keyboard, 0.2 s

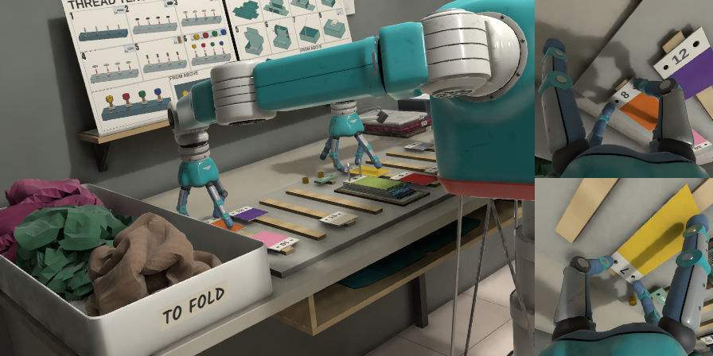R 145 422 1517, 1 100 1, -77 1 -64, 42, tips 0 -27 123, 91 0 113, 0 28 123, -91 0 113. L -184 423 1252, -1 100 1, 77 0 64, 42, tips 0 27 122, 88 0 115, 0 -29 122, -87 0 116. Base. Camera 456, -4 27 96, 99 13 0

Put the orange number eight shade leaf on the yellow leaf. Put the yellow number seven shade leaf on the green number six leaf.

R> r1 x15 index -3 0 2 ring 4 0 3 L> x15 thumb 0 -2 -1 index -3 0 2 middle 0 2 -1
